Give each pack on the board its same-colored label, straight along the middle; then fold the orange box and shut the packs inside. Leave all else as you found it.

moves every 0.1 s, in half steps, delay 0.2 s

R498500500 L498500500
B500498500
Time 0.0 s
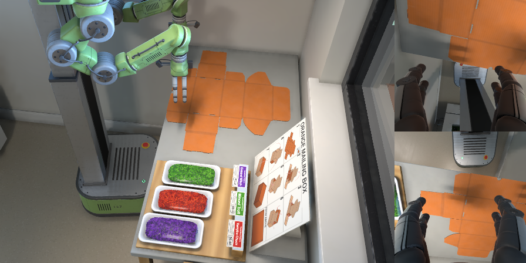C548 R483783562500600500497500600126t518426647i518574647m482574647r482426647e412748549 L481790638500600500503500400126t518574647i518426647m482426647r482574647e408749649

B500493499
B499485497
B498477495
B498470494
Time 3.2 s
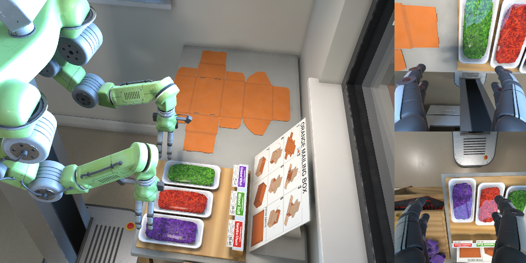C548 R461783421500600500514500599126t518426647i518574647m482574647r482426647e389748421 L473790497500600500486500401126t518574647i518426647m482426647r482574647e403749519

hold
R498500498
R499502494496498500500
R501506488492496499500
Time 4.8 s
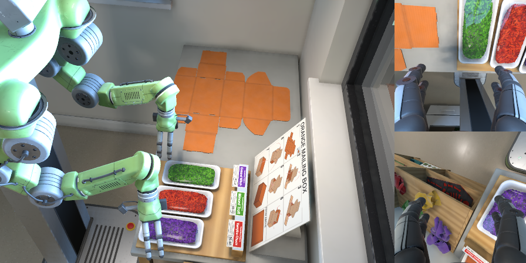C548 R466790392508584446477554581126t518426647i518574647m482574647r482426647e387756420 L473790496500600500486500401126t518574647i518426647m482426647r482574647e403749519

R540478450442456505500
R549472461438452508500
R556466475436448508500
R562464492435446510500
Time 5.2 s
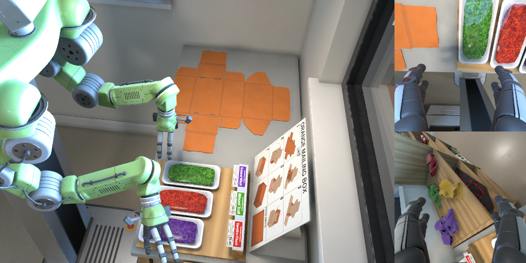C548 R473786381522562425456575550126t518426647i518574647m482574647r482426647e385759420 L473790496500600500486500401126t518574647i518426647m482426647r482574647e403749519

R565462512433442512500
R569464532431440512500
R569468552431438514500
R566476566433438514500
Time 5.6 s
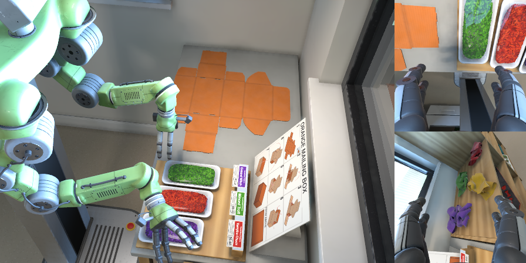C548 R489777382553524418440579484126t518426647i518574647m482574647r482426647e381763419 L473790496500600500486500401126t518574647i518426647m482426647r482574647e403749519

R561486577435440514500
R553498577439442514500
R543508572445444513500
R532518559451448515500
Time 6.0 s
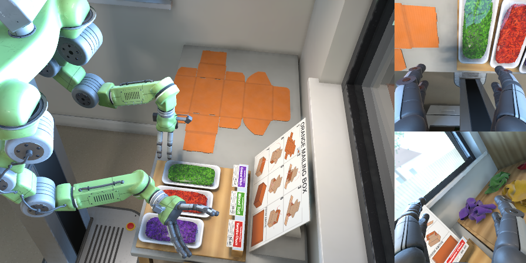C548 R503773396581499441450552431126t518426647i518574647m482574647r482426647e378765418 L473790496500600500486500401126t518574647i518426647m482426647r482574647e403749519

R522526542459452514500
R515530527469456515500
R510532517477460514500
R505530516483462514500
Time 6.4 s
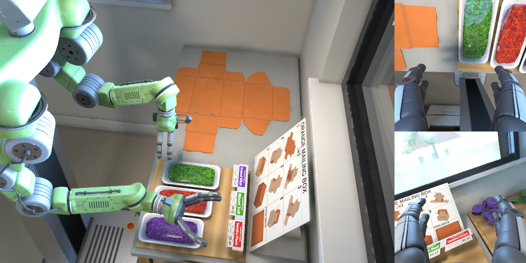C548 R510778407596495472474524406126t518426647i518574647m482574647r482426647e374767420 L473790496500600500486500401126t518574647i518426647m482426647r482574647e403749519

R506528518487462515500e496536520
R504522524491460515500e508514519
R503512534495456511500
R500508538495454511500
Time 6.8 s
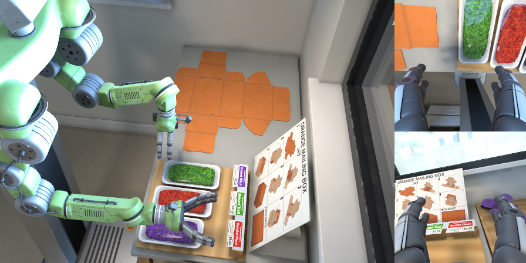C548 R511784411600504499498513401126t518426647i518574647m482574647r482426647e373772424 L473790496500600500486500401126t518574647i518426647m482426647r482574647e403749519

R496506541495454511500
R492502541497454510500e532490503 Le500502500
R486498539497454512500
R479496534495454511500
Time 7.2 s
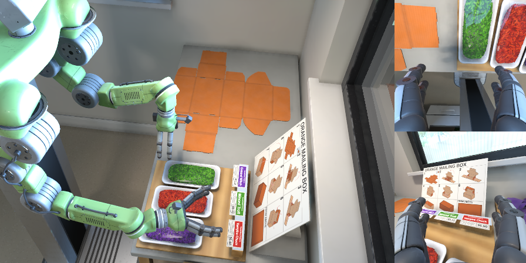C548 R511786419596510526525510404126t518426647i518574647m482574647r482426647e376772425 L473790496500600500486500401126t518574647i518426647m482426647r482574647e403749519

R471498529493456511500
R466496521491458511500
R459498514489460511500
R456500506489462509500
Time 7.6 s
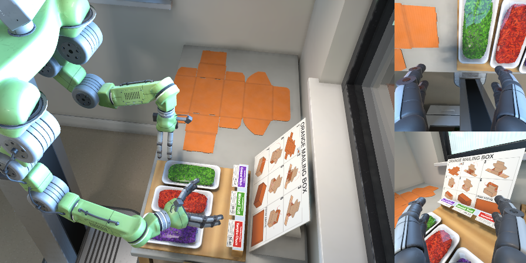C548 R505785428581519556555509417126t518426647i518574647m482574647r482426647e384771424 L473790496500600500486500401126t518574647i518426647m482426647r482574647e403749519

R454500500487464509500
R451502494485466509500
R451504488485468509500
R450506484485470509500
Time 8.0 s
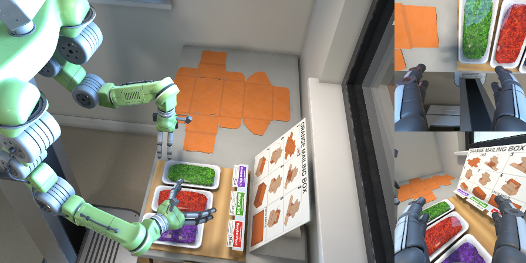C548 R495786429563530572574505433126t518426647i518574647m482574647r482426647e389770422 L473790496500600500486500401126t518574647i518426647m482426647r482574647e403749519

R452506478483472510500
R453508474483474510500
R455508474483478508500
R459508474483480508500
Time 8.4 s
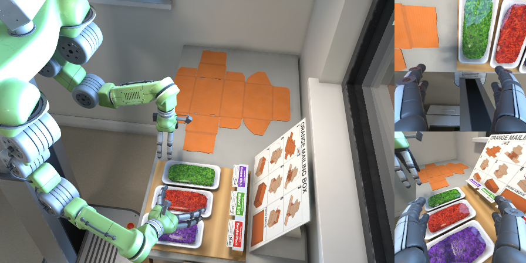C548 R484788425546541579585503448126t518426647i518574647m482574647r482426647e393768420 L473790496500600500486500401126t518574647i518426647m482426647r482574647e403749519

R461508471485482507500
R465506471484484505500
R467506473486486505500
R472504475486488505500
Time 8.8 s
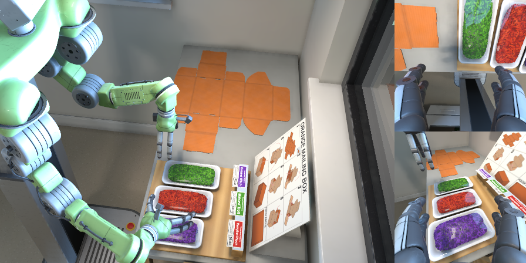C548 R476790419535551578591501459126t518426647i518574647m482574647r482426647e395766418 L473790496500600500486500401126t518574647i518426647m482426647r482574647e403749519

R476504478488490505500
R480504482490492505500
R485504485492494503500
R487502487494494503500
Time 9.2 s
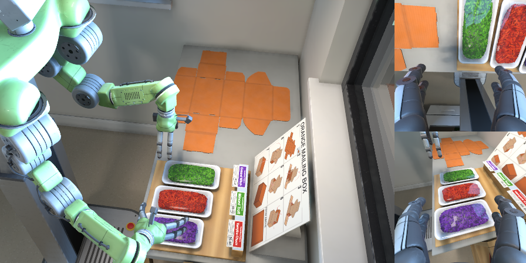C548 R471791414527559576594500466126t518426647i518574647m482574647r482426647e396763417 L473790496500600500486500401126t518574647i518426647m482426647r482574647e403749519

R491500491496496500500
R496500496496498500500
hold
hold
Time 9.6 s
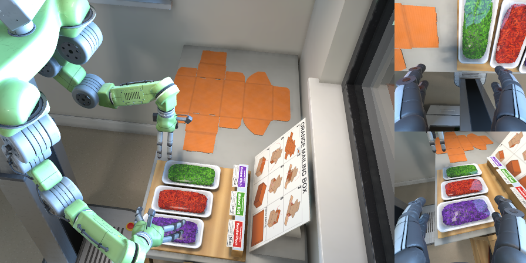C548 R469792412525561575595500469126t518426647i518574647m482574647r482426647e397762416 L473790496500600500486500401126t518574647i518426647m482426647r482574647e403749519

hold
hold
R496498500
R496498502
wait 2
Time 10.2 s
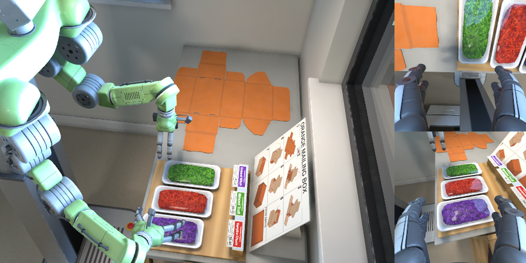C548 R469792412525562575595500469126t518426647i518574647m482574647r482426647e396762416 L473790496500600500486500401126t518574647i518426647m482426647r482574647e403749519

hold
hold
L501502506502498498500
L507504515508496495500
L515508527513494493500
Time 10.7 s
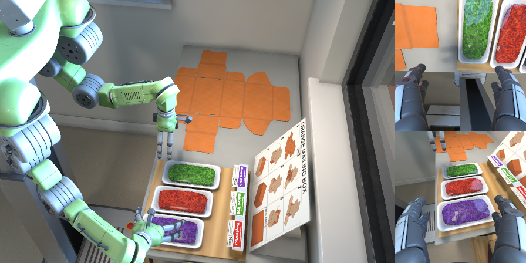C548 R469792412525562575595500469126t518426647i518574647m482574647r482426647e396762416 L473790497500600501487501401126t518574647i518426647m482426647r482574647e403750519

L519510536521490490500
L527512550527488487500e502502500
L536508561532486481500
R498498500 L545504570538484476500e500504500
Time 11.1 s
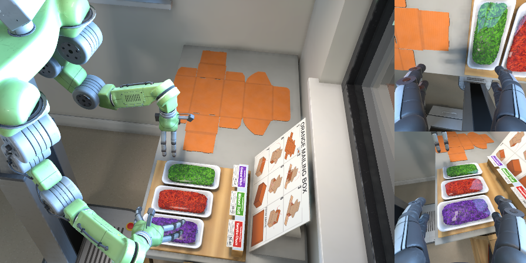C548 R469792412525562575595500469126t518426647i518574647m482574647r482426647e396762416 L477792504506599514493515401126t518574647i518426647m482426647r482574647e403751519

L549498576541484470500e500506500
L556488579547486464500e500506500
L564476580550488457500e500510500
L569460574552492453500e502510500
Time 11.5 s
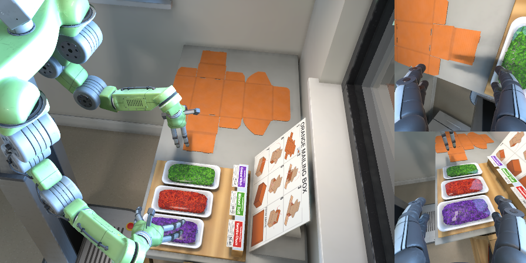C548 R469792412525562575595500469126t518426647i518574647m482574647r482426647e396761416 L487792518519591538507537408126t518574647i518426647m482426647r482574647e404751519

L576446561553498447500e502510500
L580434545553506443500e500512500
L584422522553516439500e500512500
L586416492550528437500e500512500
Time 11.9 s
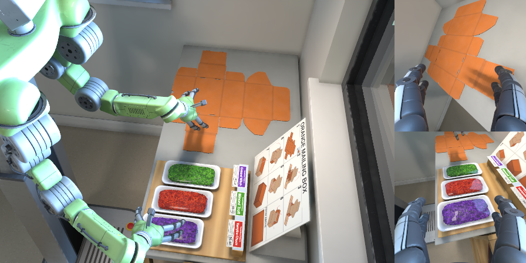C548 R469792412525562575595500469126t518426647i518574647m482574647r482426647e396762416 L505781534546556570531563429126t518574647i518426647m482426647r482574647e405753519

L585416458547540439500e500512500
L581424424543550444500e500514500
Re500500500 L574436391538562450500e502516500
Re500498500 L564454366535570461500e500516500
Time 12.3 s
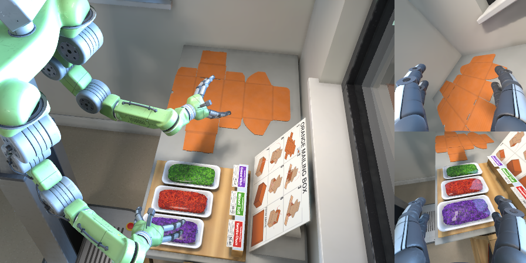C548 R469792412525562575595500469126t518426647i518574647m482574647r482426647e396762416 L523763527576508565543569441126t518574647i518426647m482426647r482574647e406756518

L549466351531574471500
L532476350530574479500
L519480360529572487500
L506486373532568495500
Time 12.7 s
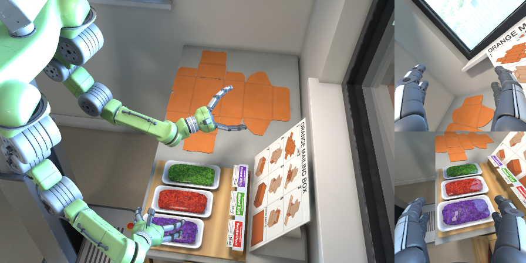C548 R469792412525562575595500469126t518426647i518574647m482574647r482426647e396762416 L534755500594480527533572439126t518574647i518426647m482426647r482574647e407758518

L496500388532560503500
L489520405533554511500
L487538421536546519500
L485554441536538525500
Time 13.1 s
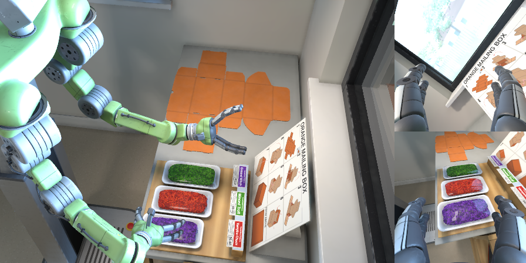C548 R469792412525562575595500469126t518426647i518574647m482574647r482426647e396762416 L535755471595480476505586449126t518574647i518426647m482426647r482574647e406763518

L480566460537530529500
L480576482537522531500
L482578502537512533500
L482576522535504535500
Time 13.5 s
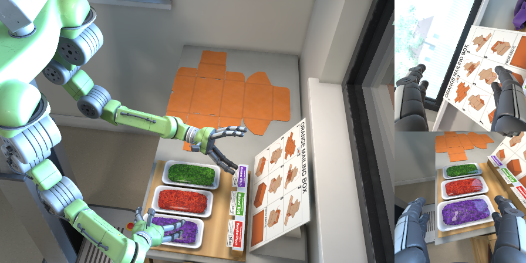C548 R469792412525562575595500469126t518426647i518574647m482574647r482426647e396762416 L532769462589506454480594474126t518574647i518426647m482426647r482574647e405760519

L483574538533498533500
L484568550531494531500
L483560556531490529500
L483550560529486527500
